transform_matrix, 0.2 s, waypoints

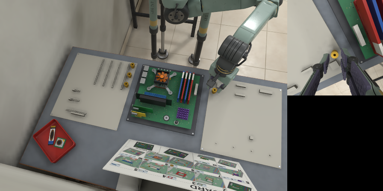R 542 224 839, 0 0 -100, -50 -87 0, 26. Base. Camera 1014 102 1681, -40 -16 -90, -24 97 -7
matrix: 0.866 -0.499 -0.002 0.542 -0.499 -0.866 0.000 0.224 -0.002 0.001 -1.000 0.839; gripper: 0.026
base: 0.000 0.000 0.000

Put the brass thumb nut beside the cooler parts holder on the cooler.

matrix: 0.870 -0.494 -0.002 0.542 -0.494 -0.870 0.001 0.225 -0.002 0.000 -1.000 0.828
